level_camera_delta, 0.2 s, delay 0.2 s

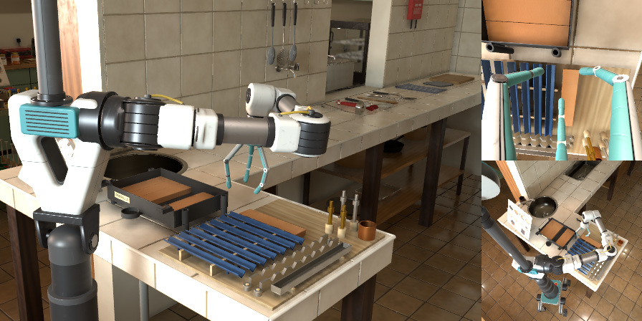R 24 611 1638, -14 99 5, 92 11 38, 85, tips 0 -49 199, 42 24 199, -43 24 199. Base. Camera 743, 1 31 95, 100 -2 0

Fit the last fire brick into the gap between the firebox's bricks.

R584508470499463488501t500500500i500500500 B500500500
